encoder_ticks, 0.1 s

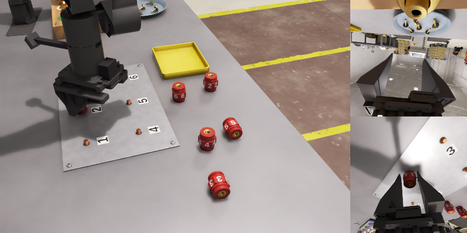R joints 21 2 125 53 90 50, 264 -185 23, -1 0 -100, 49 87 -1, 40. L joints -1 -39 155 1 86 -6, 358 296 106, 89 -6 -46, 10 99 7, 75. Camera 395 -759 435, 8 78 -63, 99 -12 -2
2288,2075,3473,2649,3072,2620,40,2041,1609,3807,2064,3025,1975,75

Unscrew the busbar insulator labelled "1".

2266,2033,3515,2648,3072,2888,40,2041,1609,3807,2064,3025,1975,75
